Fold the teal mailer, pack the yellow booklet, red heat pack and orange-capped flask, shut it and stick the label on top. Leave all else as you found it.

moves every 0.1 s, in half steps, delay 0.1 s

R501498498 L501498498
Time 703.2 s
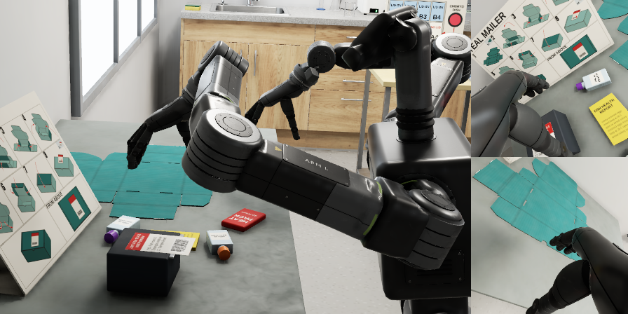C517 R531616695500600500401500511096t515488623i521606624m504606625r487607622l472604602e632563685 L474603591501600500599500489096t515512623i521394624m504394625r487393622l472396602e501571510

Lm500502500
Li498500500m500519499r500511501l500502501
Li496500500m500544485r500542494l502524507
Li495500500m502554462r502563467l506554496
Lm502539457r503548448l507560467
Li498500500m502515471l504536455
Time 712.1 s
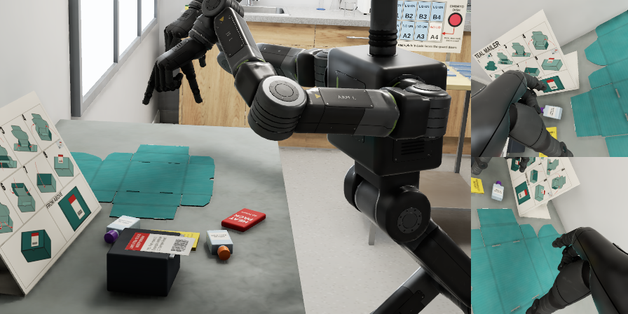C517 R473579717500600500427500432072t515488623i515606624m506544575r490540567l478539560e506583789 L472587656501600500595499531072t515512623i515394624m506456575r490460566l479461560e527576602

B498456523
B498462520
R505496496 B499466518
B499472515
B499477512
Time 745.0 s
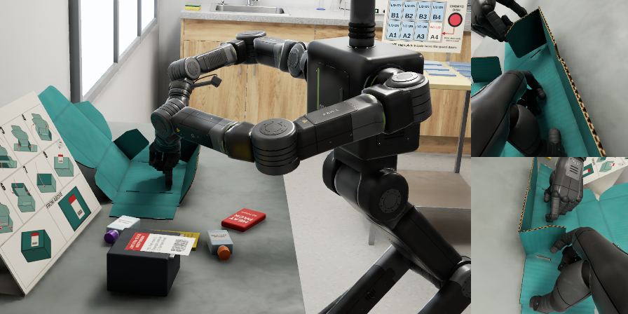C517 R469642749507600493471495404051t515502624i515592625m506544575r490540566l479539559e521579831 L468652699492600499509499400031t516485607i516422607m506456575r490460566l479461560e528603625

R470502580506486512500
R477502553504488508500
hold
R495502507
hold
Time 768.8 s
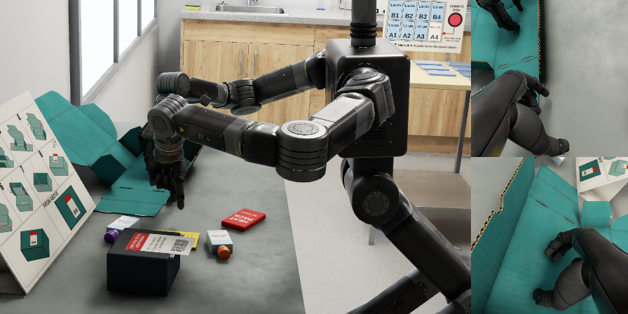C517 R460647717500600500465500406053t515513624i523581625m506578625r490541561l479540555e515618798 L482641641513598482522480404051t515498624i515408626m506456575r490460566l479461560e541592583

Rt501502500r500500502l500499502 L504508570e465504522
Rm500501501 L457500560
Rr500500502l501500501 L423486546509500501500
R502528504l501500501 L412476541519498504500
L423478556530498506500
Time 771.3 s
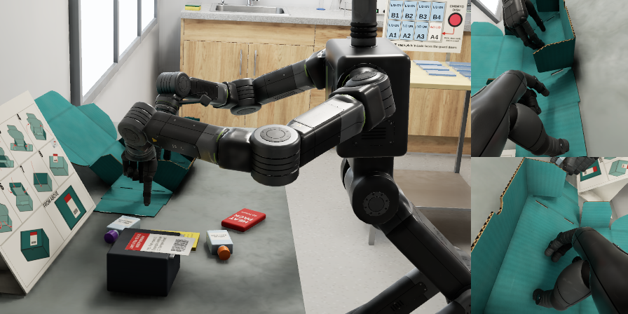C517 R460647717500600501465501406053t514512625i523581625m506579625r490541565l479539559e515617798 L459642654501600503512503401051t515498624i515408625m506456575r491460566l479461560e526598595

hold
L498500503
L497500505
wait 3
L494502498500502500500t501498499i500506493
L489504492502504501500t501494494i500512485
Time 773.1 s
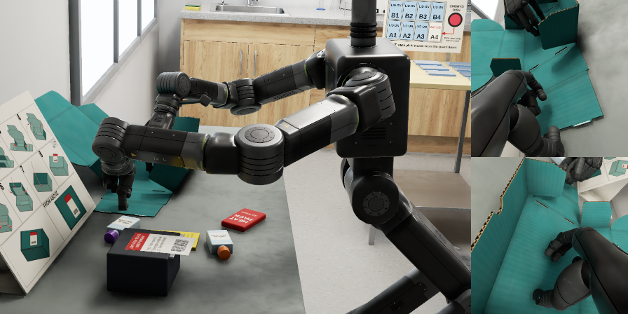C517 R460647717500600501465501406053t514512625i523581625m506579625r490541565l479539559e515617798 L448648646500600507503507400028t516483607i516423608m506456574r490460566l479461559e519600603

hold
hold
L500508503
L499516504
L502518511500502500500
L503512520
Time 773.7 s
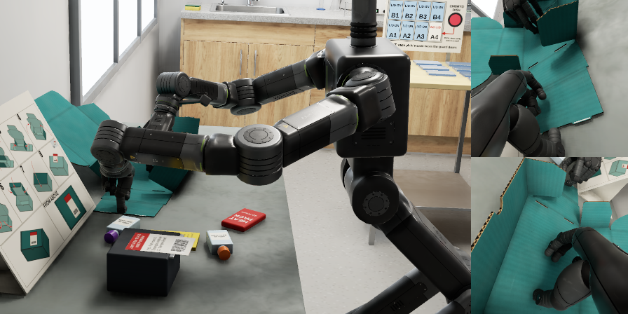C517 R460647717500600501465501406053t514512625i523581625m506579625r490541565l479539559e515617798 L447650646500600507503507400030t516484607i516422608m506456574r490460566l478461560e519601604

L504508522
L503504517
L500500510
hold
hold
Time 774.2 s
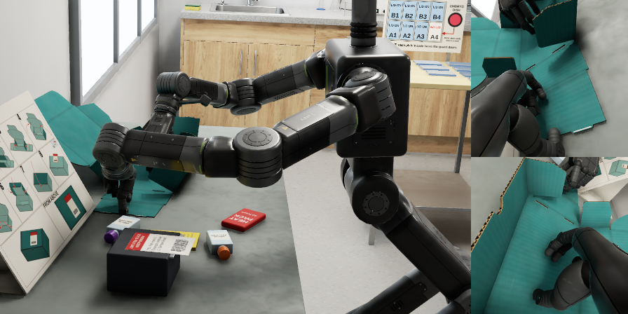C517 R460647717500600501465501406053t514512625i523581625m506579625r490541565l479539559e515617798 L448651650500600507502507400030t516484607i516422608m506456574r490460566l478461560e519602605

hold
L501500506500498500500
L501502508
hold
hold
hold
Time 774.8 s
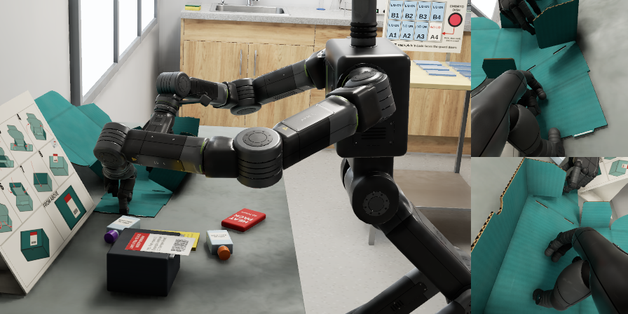C517 R460647717500600501465501406053t514512625i523581625m506579625r490541565l479539559e515617798 L448651651499600507503507400030t516484607i516422608m506456574r490460566l478461560e519603604

L501502506
L500500510
hold
L501500506
hold
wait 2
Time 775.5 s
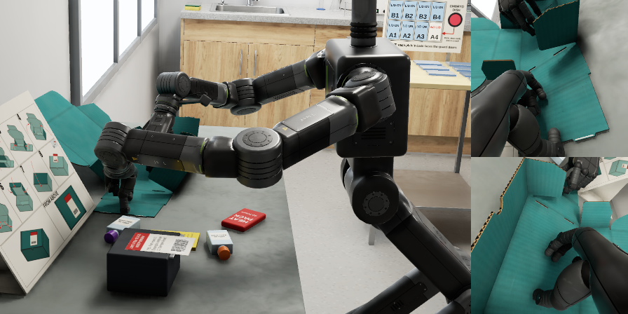C517 R460647717500600501465501406053t514512625i523581625m506579625r490541565l479539559e515617798 L448651652500600507503507400030t515484607i516422608m506456574r490460566l478461560e519603604

L500502507t501501501
L501500513
L501490516e497490500
L502476511
L500462510
L502458511t500500499
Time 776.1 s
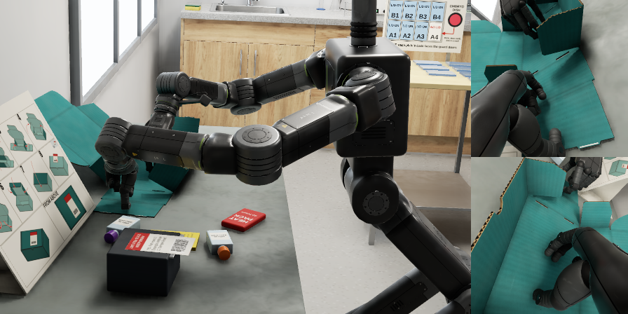C517 R460647717500600501465501406053t514512625i523581625m506579625r490541565l479539559e515617798 L449648654500600507503507400031t516485608i516422608m506456574r490460566l478461560e518601604

L502456518
L503458524
L505462531t499500500
L505464531
L501470508
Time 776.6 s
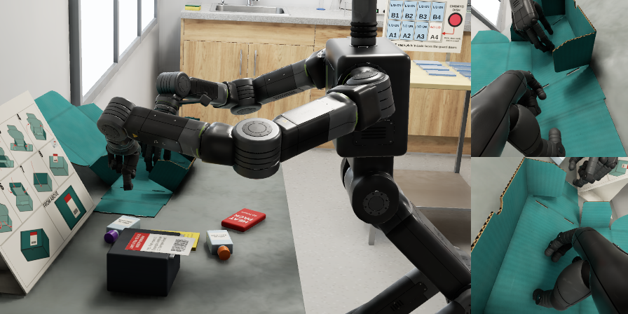C517 R460647717500600501465501406053t514512625i523581625m506579625r490541565l479539559e515617798 L449638659500600507503507400031t516485607i516422608m506456574r490460566l478461560e517597604

L495478479
L491506447
L489534433
L493536448
hold
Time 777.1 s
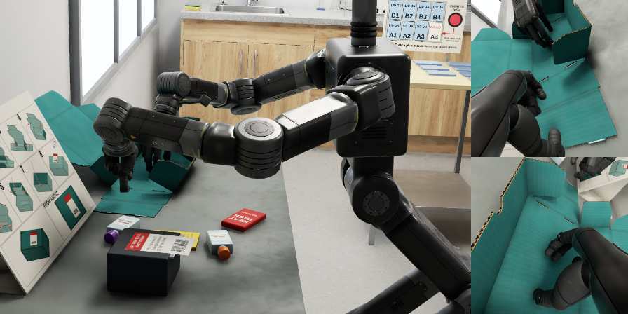C517 R460647717500600501465501406053t514512625i523581625m506578625r490541565l479539559e515617798 L448641649500600507503507400031t516485607i516422608m506456574r490460566l478461560e519598603

hold
L500498503500500500500
hold
L499502502
L498510499
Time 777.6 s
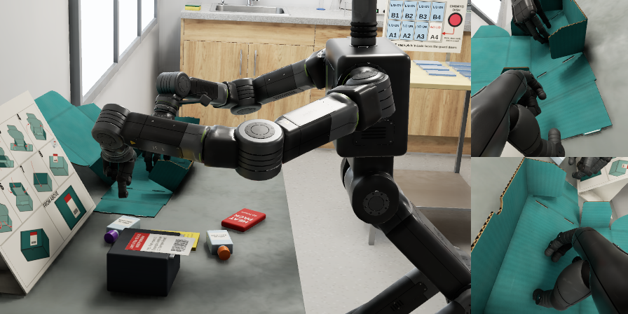C517 R460647717500600501465501406053t514512625i523581625m506579625r490541565l479539559e515617798 L448641648500600507503507400031t516485607i516422608m506456574r490460566l478461560e519598603

L500522497e498502499
L499534494
L497540493
L498540496
L500532503
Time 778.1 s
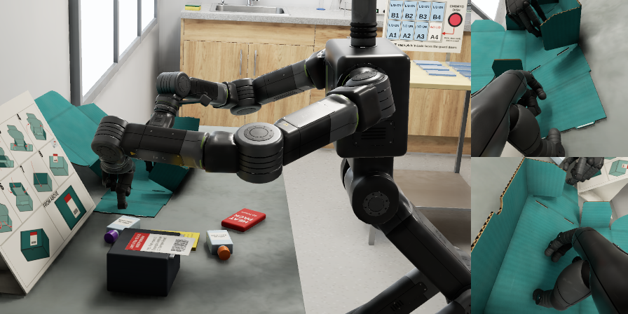C517 R460647717500600501465501406053t514512625i523581625m506579625r490541565l479539559e515617798 L447649647500600507503507400031t516485607i516422608m506456574r490460566l478461560e519601604

L503520512
L503508520
L502502518
L502502514
Lt501498500
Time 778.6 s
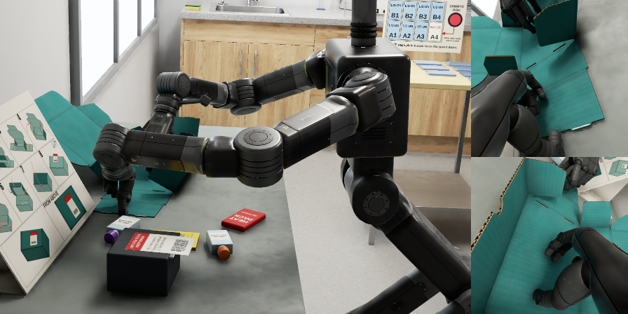C517 R460647717500600501465501406053t514512625i523581625m506578625r490541565l479539559e515617798 L448651649499600507503507400033t515487608i516422608m506456574r490460566l478461560e519602604

L502502511t501497499
hold
Lt501496499
hold
L501502516
L502500518t501495498
L503488520
L503476517
L501462508t500501501
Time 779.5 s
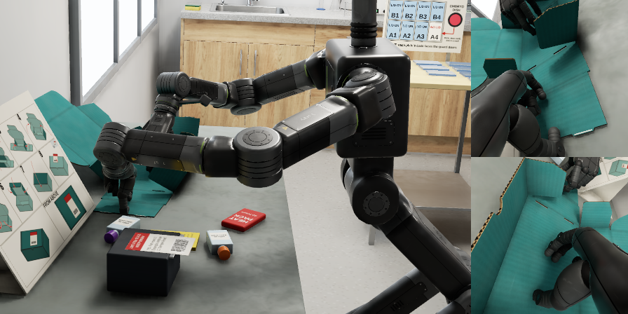C517 R461647717500600500465500406053t514512625i523581625m506579625r490541565l479539559e515617798 L448650651500600507503507400028t516482606i516422608m506456574r490460566l478461560e519601604

L502458511t500503501
L502456518
L503458524
L504462532
L504464530e493480503
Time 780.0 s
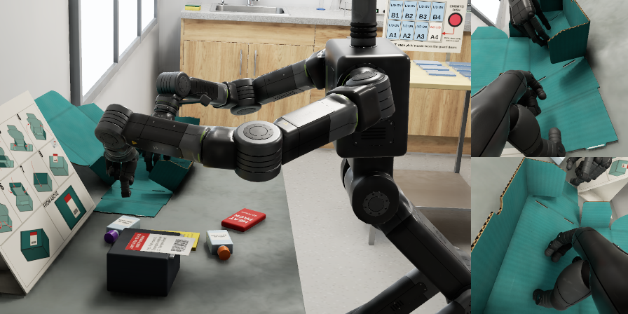C517 R460647717500600501465501406053t514512625i523581625m506579625r490541565l479539559e515617798 L449640655500600507503507400030t516484607i516422608m506456574r490460566l478461560e518598604

L501470508
L496478478
L491510447
L489534433
L493534448
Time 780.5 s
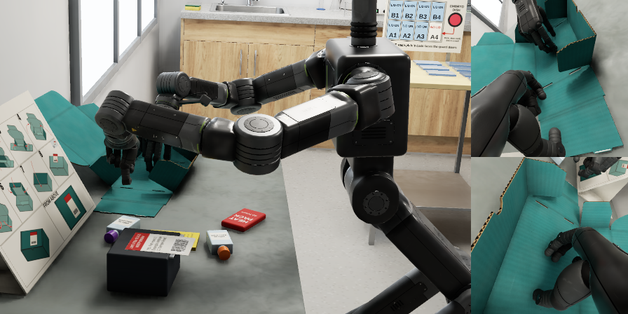C517 R460647717500600501465501406053t514512625i523581625m506578625r490541565l479539559e515617798 L448637651500600507503507400030t516485607i516422608m506456574r490460566l478461560e518597603

hold
hold
L500500503
hold
hold
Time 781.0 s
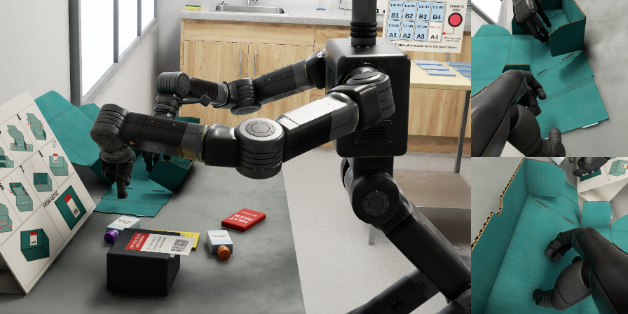C517 R460647717500600501465501406053t514512625i523581625m506578625r490541565l479539559e515617798 L448640646500600507503507400030t516485607i516422608m506456574r490460566l478461560e519597603

L499506502
L500516503498500499500
L500530503
L500540503
L499542504
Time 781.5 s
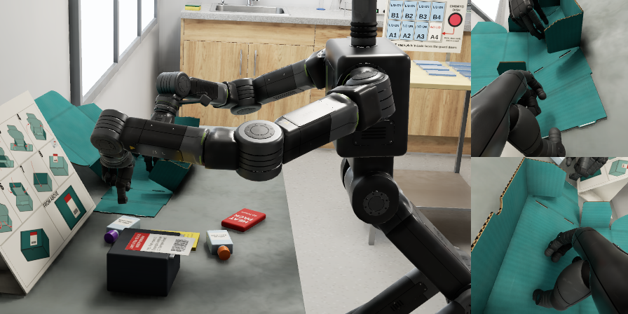C517 R460647717500600501465501406053t514512625i523581625m506578625r490541565l479539559e515617798 L448646646500600507503507400030t516485607i516422608m506456574r490460566l478461560e519600603

L500538507
L501526513
L503514520
L503504520
L501502516
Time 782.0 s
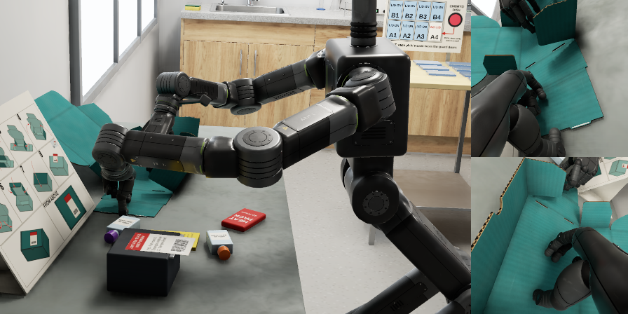C517 R460647717500600501465501406053t514512625i523580625m506578625r490541565l479539559e515617798 L448651648500600507503507400032t516486607i516422608m506456574r490460566l478461560e519602604

R504526505 L501502513500502500500t500499500
hold
Lt500497500
Lt500497499
Lt499496499
L502502514
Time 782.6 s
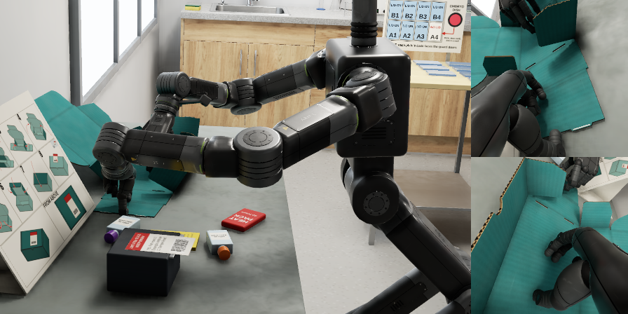C517 R460647717500600501465501406053t514512625i523580625m506578625r490541565l479539559e515617798 L448651649500600506502506400031t516485607i516422608m506456574r490460566l478461560e518602605

L502500511t500499500e500494497
L502492511
L501478508
L500466507t500501500
L500458510
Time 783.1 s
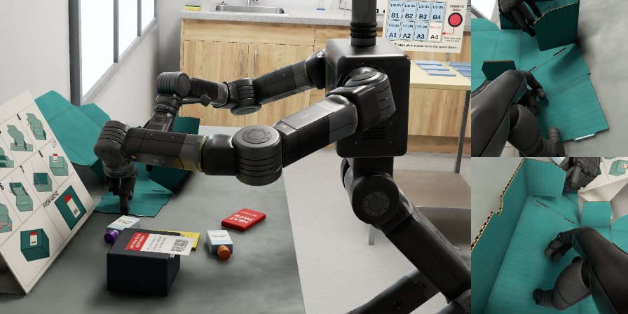C517 R460647717500600501465501406053t514512625i523581625m506579625r490541565l479539559e515617798 L448649652500600507502507400029t516483607i516422608m506456574r490460566l478461560e518601604

L503458517t500501500
L504458522
L503460527
L504464532
L502468521
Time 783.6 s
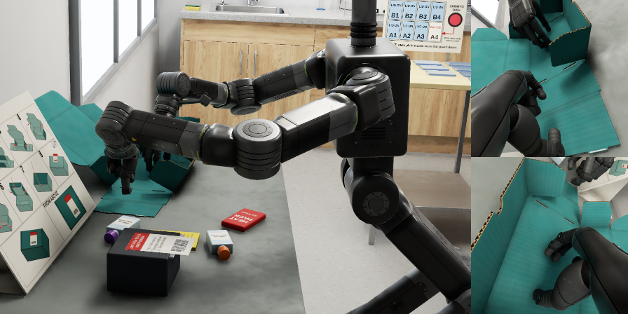C517 R460647717500600501465501406053t514512625i523581625m506579625r490541565l479539559e515617798 L449639656500600506502506400030t516484607i516422608m506456574r490460566l478461560e517597604

L498472496
L492490463
L489522436
L491538437
L495526462
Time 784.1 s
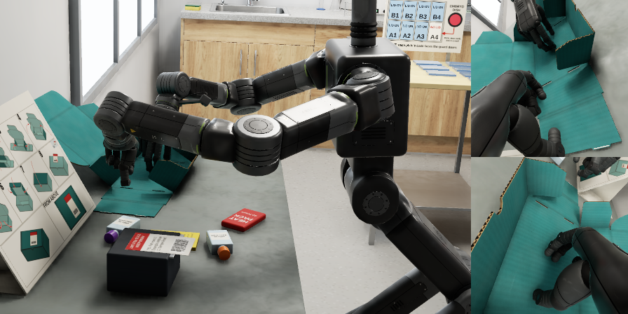C517 R460647717500600501465501406053t514512625i523581625m506579625r490541565l479539559e515617798 L448637652500600507502507400030t516484607i516422608m506456574r490460566l478461560e518597603

hold
hold
hold
R500506503 L500500503
R503510502
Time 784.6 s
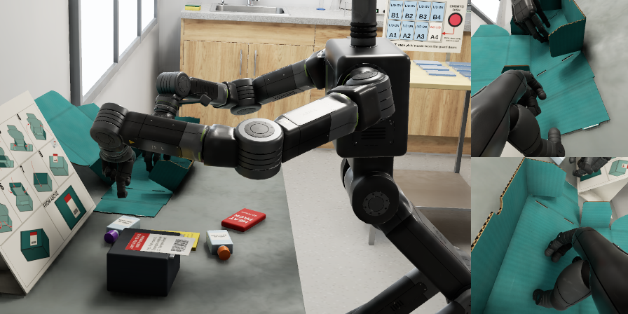C517 R460647717500600501465501406053t514512625i523581625m506578625r490541565l479539559e514617798 L448640647500600507502507400030t516484607i516422608m506456574r490460566l478461560e518598603

R503504495500496500500
R507496483502490501500
R513494458500476500500
R520494433500464500500t500500499m500503500r500499501l500500501
R524496421500458500500
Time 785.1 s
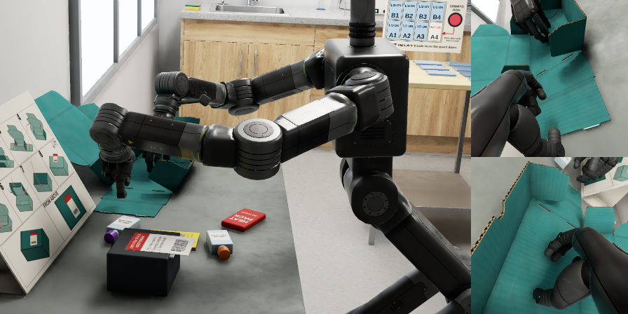C517 R462647712500600501475501403052t515514625i523580625m506580625r490541565l479539559e512617792 L447641647500600507502507400030t516484607i516422608m506456574r490460566l478461560e519598603

R527496421500458500500t500499500m500501500r500500501
R529498435500466500500
R534500456500478500500
R537500480
R538498498
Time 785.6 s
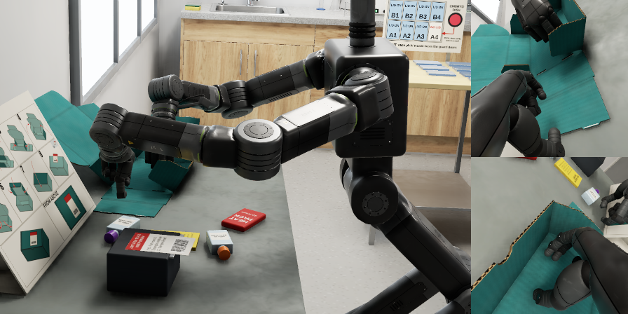C517 R468647696500600502502502400054t515513625i523581625m506581625r490540566l479539560e508616781 L447641647500600507502507400030t516484607i516422608m506456574r490460566l478461560e519598603

R537498509
R534500514
R533500516
R530500516i501500501
R528498513
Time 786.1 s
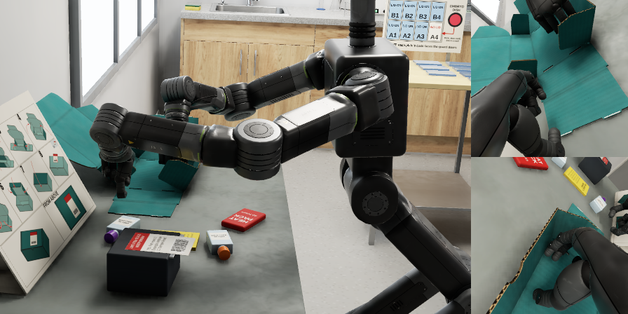C517 R476647698500600502502502400054t515513625i523581625m506581625r490540566l479539560e510618786 L447641647500600507502507400030t516484607i516422608m506456574r490460566l478461560e519598603

R520498510i501500500
R513498506
hold
hold
hold
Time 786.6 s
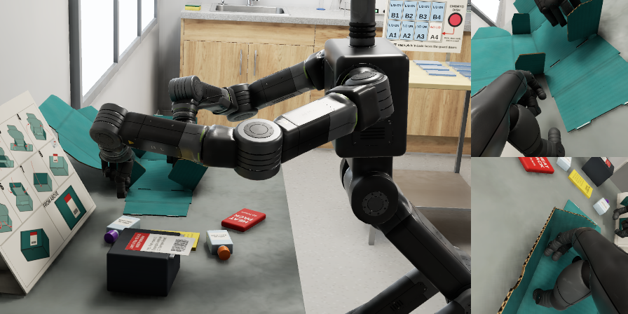C517 R480647700500600502502502400054t515513625i524580625m506581625r490540566l479539560e512619788 L447641647500600507502507400030t516484607i516422608m506456574r490460566l478461560e519598603

R492496519500504500500 L512502501500498500500
R481494538500510500500 L523506499500494500500
R465492563499518502500 L540514496500490500500
R458492576499524502500 L550516496500488500500
R456496582500532500500e521490557 L557520496500486500500
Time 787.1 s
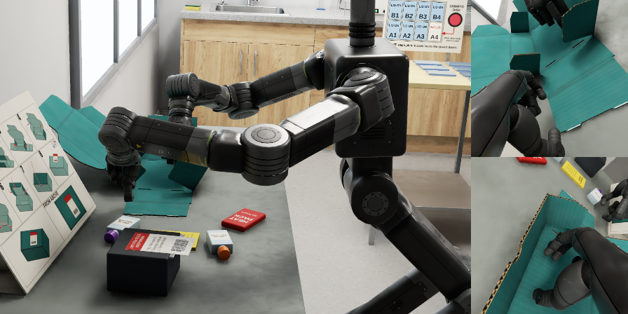C517 R474646710500600501492501400054t515513625i524581625m506581625r490540566l479539560e514619796 L453643646500600506508506401030t516484607i516422608m506456574r490460566l478461560e525600596

R461500575500536500500 L555520495502486501500
R470502560500534500500 L552522496502486501500
R478502541500528500500 L546524498502488501500
R489502522500518500500 L530522502
L512518504
